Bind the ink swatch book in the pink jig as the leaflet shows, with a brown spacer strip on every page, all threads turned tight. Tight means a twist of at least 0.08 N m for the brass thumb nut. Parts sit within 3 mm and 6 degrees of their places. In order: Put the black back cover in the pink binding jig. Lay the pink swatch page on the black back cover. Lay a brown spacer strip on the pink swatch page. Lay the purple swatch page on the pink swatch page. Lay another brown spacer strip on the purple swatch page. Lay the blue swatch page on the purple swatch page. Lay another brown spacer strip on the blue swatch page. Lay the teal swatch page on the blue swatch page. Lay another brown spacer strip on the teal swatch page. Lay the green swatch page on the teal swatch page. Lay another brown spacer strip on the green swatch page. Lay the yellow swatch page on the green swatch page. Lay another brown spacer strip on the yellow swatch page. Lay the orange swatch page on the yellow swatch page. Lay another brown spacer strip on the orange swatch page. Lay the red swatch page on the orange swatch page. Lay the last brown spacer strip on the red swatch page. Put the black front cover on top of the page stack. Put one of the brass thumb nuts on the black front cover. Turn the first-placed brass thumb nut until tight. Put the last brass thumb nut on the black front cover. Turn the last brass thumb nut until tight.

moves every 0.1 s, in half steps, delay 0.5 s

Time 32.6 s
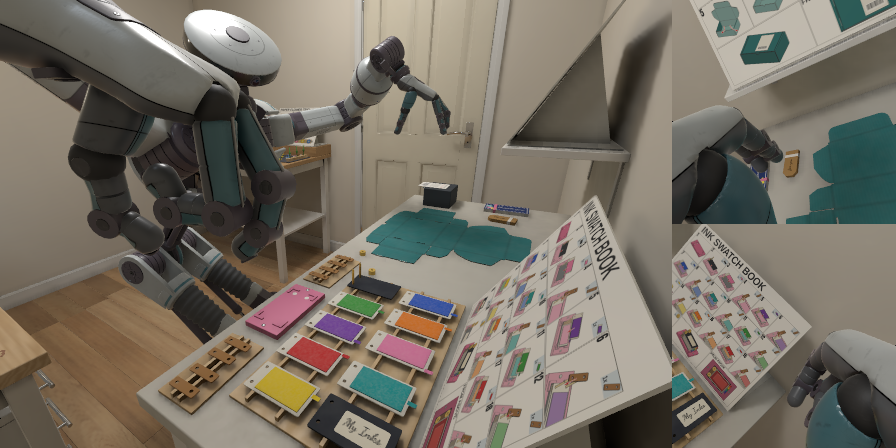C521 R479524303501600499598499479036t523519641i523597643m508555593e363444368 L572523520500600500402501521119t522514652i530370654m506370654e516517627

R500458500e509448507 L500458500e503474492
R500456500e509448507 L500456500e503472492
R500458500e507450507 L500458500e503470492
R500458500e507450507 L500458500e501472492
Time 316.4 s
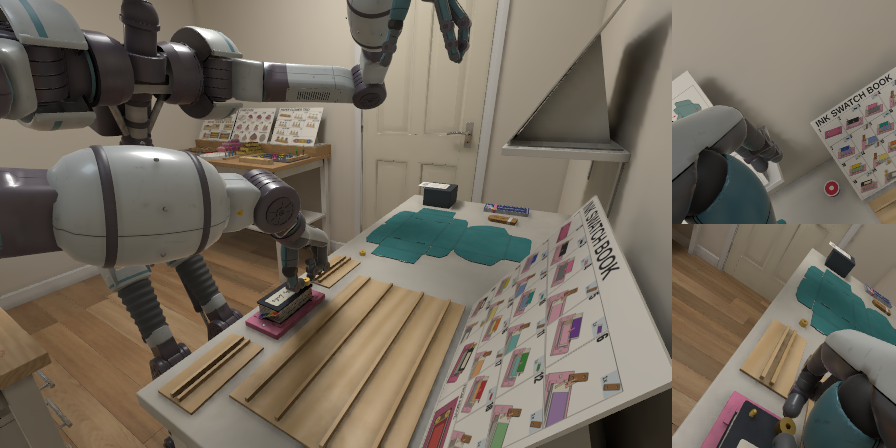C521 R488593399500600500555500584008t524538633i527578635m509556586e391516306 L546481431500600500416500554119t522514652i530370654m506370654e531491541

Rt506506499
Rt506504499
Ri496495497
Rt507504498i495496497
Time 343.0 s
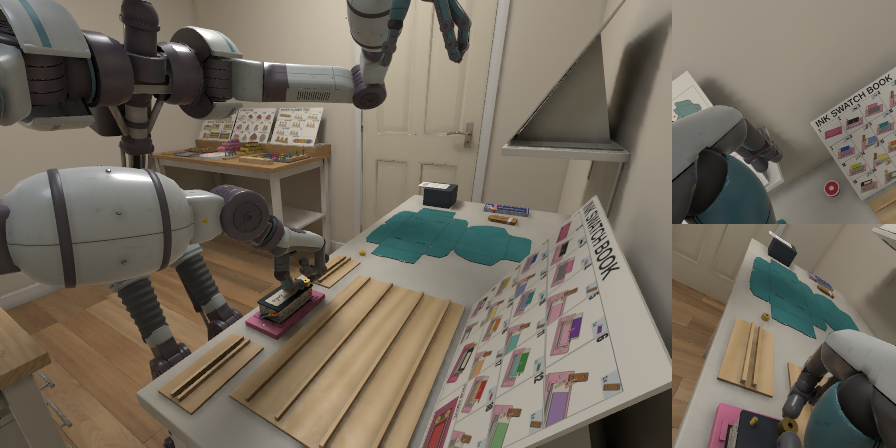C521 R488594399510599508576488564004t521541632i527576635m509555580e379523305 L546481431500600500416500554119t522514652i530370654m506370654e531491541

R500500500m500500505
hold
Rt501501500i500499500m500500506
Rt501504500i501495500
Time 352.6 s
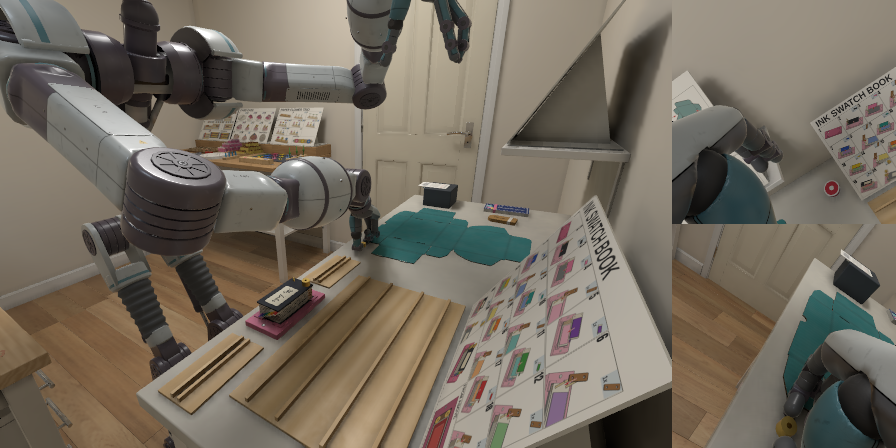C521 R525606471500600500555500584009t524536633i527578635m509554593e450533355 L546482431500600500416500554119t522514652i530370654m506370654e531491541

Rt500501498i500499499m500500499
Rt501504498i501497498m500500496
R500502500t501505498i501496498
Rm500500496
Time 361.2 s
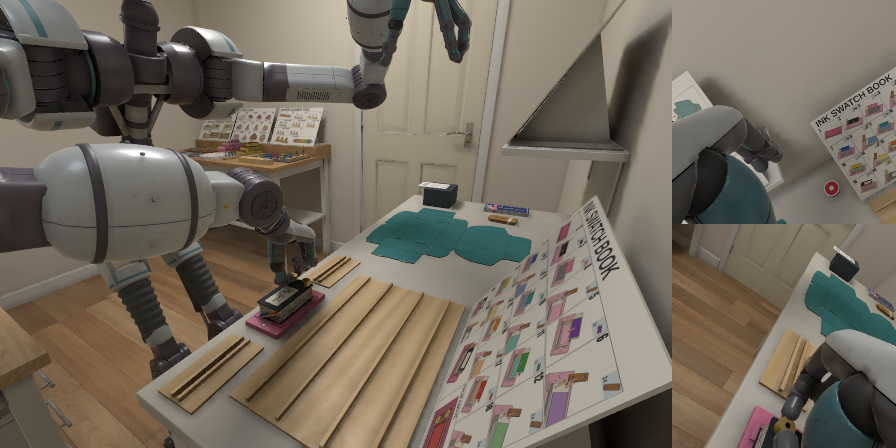C521 R481593404500600500555500583001t525542633i527573635m509553589e389515305 L546482431500600500416500554119t522514652i530370654m506370654e531491541

Rm500501497
hold
hold
Rm500502498
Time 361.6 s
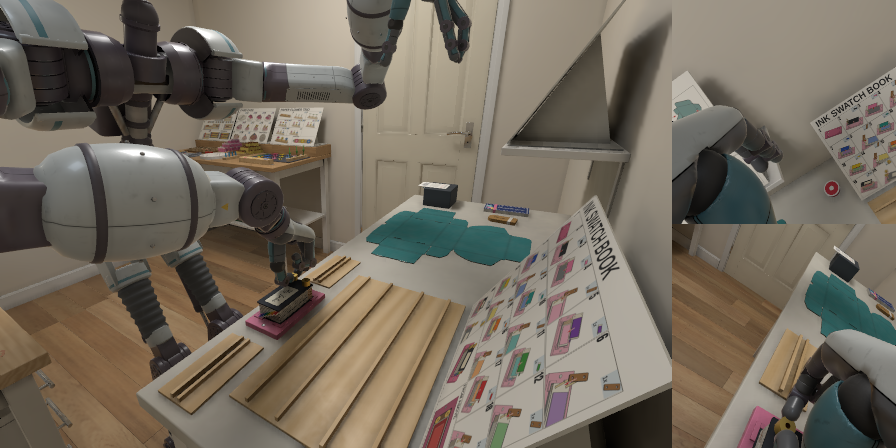C521 R481593404501600500555500583001t524542633i527573635m509553584e389515305 L546481431500600500416500554119t522514652i530370654m506370654e531491541

hold
hold
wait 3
Rt500502499i500498499m500500501
Rt500496500i501504500m500500503
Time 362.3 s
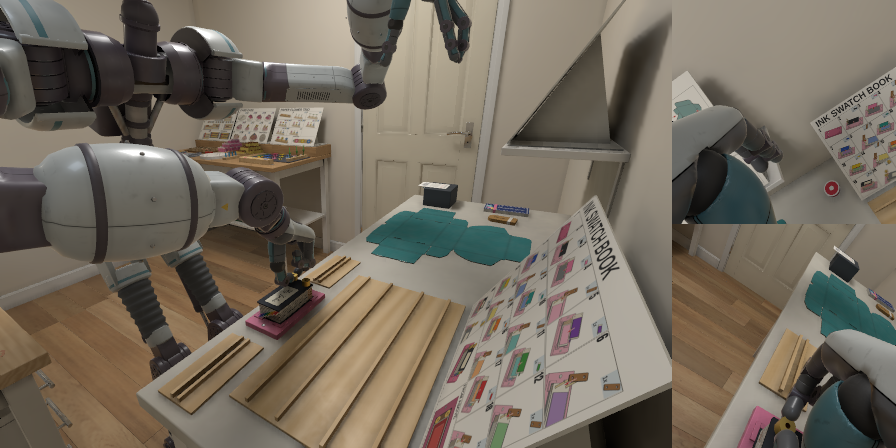C521 R481593404501600500555500583003t524542633i527573635m509556578e389515305 L546481431500600500416500554119t522514652i530370654m506370654e531491541

Rt499496500i502505500m500500504
Rt494497500i505503500
Rt490501500i509499500m500500503
Rt489505500i510495500
Rt492506500i507494500m500500502
Rt498507499i501494499
Rt504508499i497493498m500500501
Rt507508498i495492497m500500501
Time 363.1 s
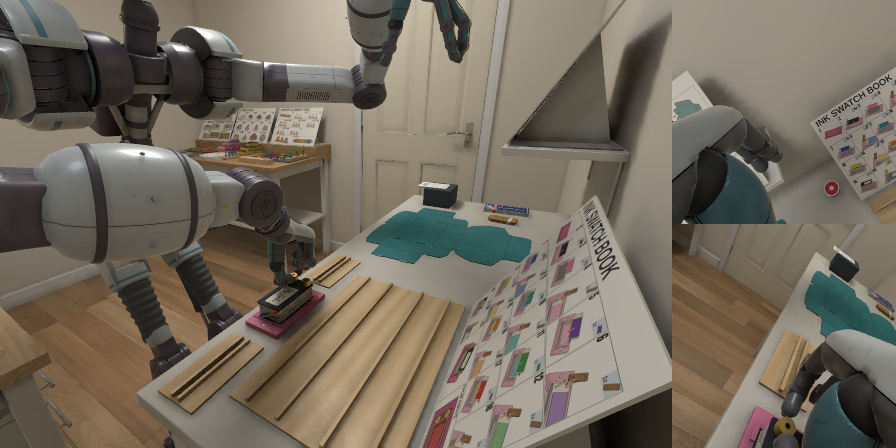C521 R481593404501600500555500583008t522538633i529577635m509556582e389515305 L546481431500600500416500554119t522514652i530370654m506370654e531491541

Rt506505499i496494498
Rt506504499i496495498m500500501
Rt507503498i496495497
Rt507503498i495496497
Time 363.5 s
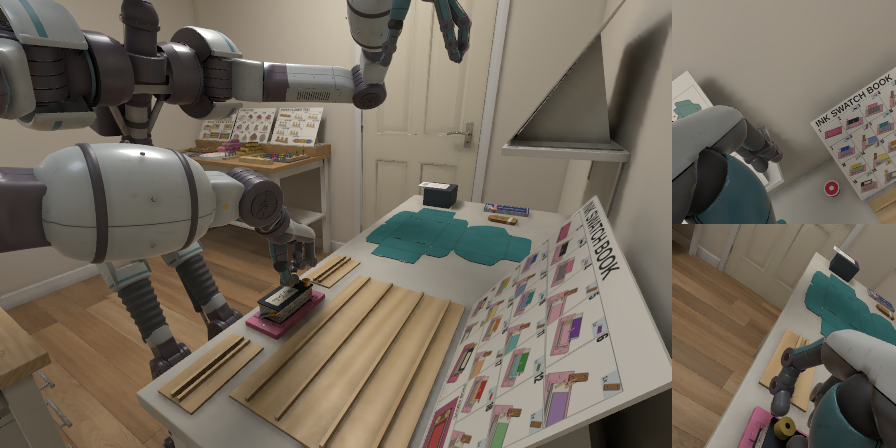C521 R481593404501600500555500583000t511544633i539571635m509556584e389515305 L546481431500600500416500554119t522514652i530370654m506370654e531491541

Rt508504497i495496496m500500501
Rt509505497i495495497
Rt509505497i496495497
R500500500i497494497
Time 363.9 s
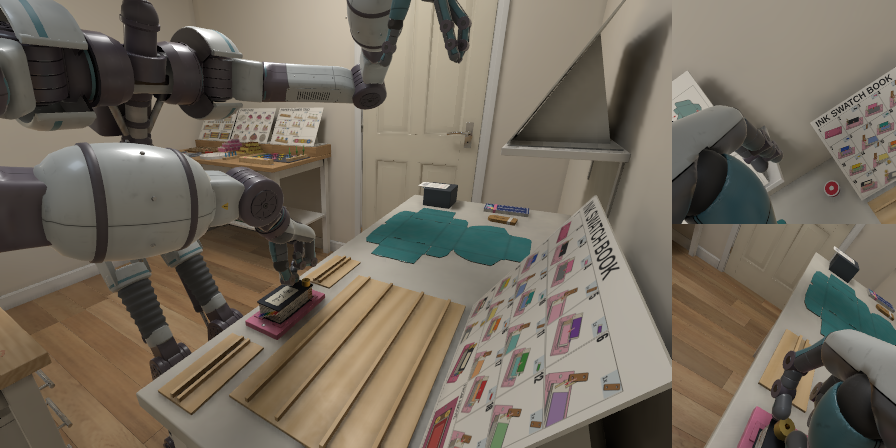C521 R481593404501600500555500583000t514546633i536570636m509556585e389515305 L546481431500600500416500554119t522514652i530370654m506370654e531491541

Rt506506497
Rt502499500i499502500
Rt501496500i499505500
Rt500496500i499505500
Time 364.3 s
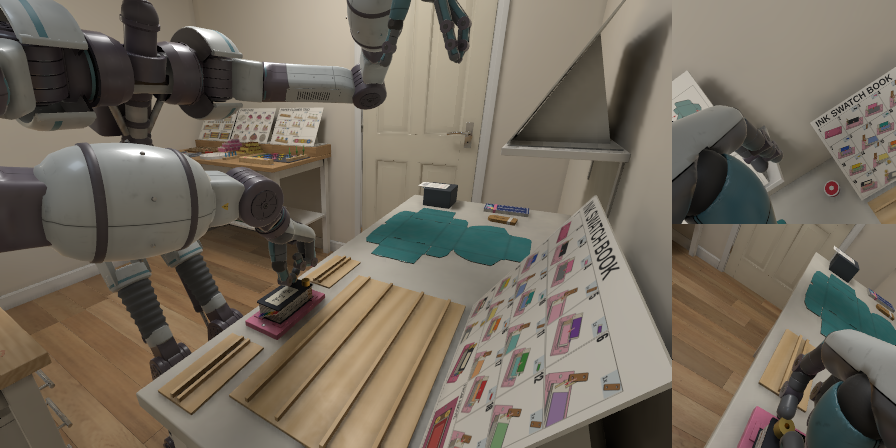C521 R481593404500600500555500583001t519543633i531572636m509556586e389515305 L546482431500600500416500554119t522514652i530370654m506370654e531491541

Rt497497500i503503500
Rt491500500i508499500
Rt487504500i511496500
Rt489506500i510495500
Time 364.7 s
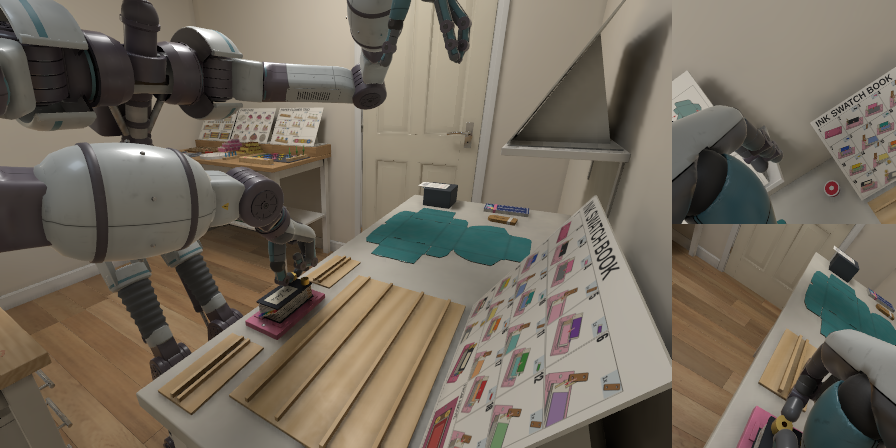C521 R481593404500600500555500583002t525542633i527573635m509556587e389515305 L547482431500600500416500554119t522514652i530370654m506370654e531491541

Rt495506499i504494499
Rt502507499i499493498
Rt506508498i495492497
Rt507506499
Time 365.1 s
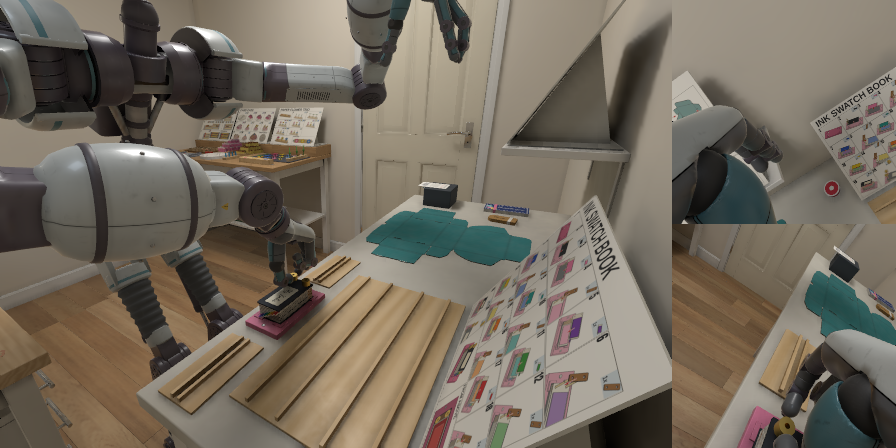C521 R481593404500600500555500583008t522538633i530577636m509556587e389515305 L546481431500600500416500554119t522514652i530370654m506370654e531491541

Ri496495498
Rt506504498
Rt507504498i496495497
Rt508504497i495496497
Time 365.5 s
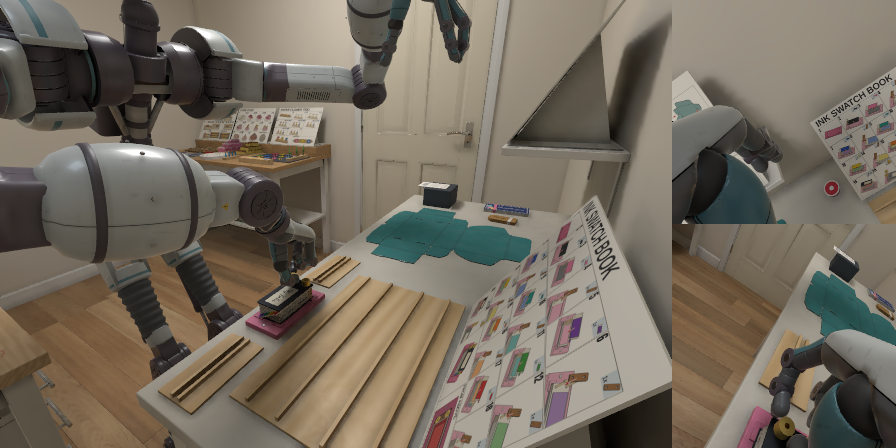C521 R481593404500600500555500583000t512545633i538570635m509556587e389515305 L546481431500600500416500554119t522514652i530370654m506370654e531491541

Rt509504497i495496497
Rt509505497i495496497
Rt509506497
Rt508506497
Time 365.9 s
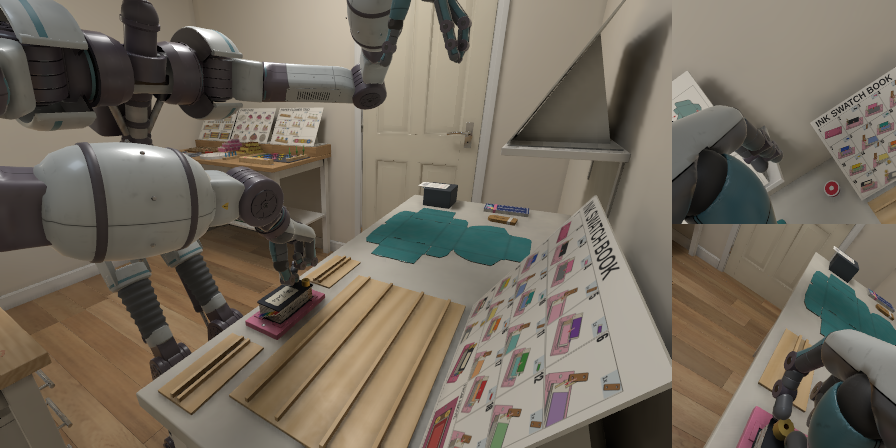C521 R481593404501600500555500583000t514546633i536570635m509556587e389515305 L546481431500600500416500554119t522514652i530370654m506370654e531491541

Rt504499499i499501500
Rt502497499i499504500
Rt501495500i499506500
Rt498496500i500504500
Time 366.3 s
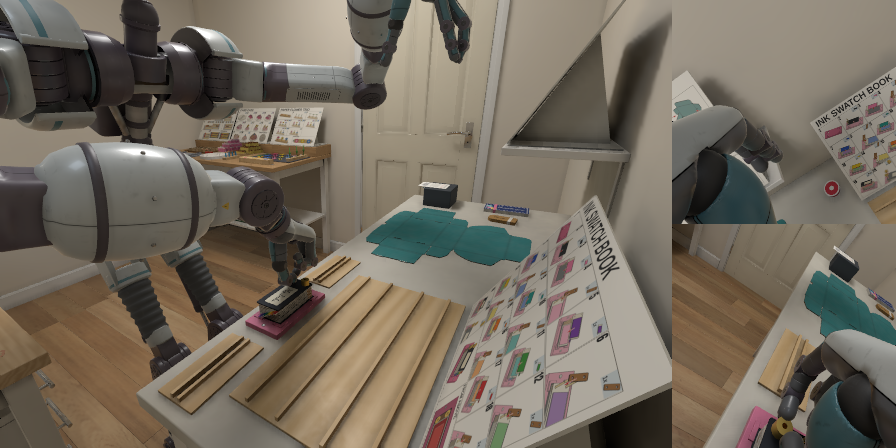C521 R482593404500600500555500583001t520543633i530572635m509556587e389515305 L547482431500600500416500554119t522514652i530370654m506370654e531491541

Rt493499500i505501500
Rt489503500i510497500
Rt488505500i511495500
Rt492506500i507494500
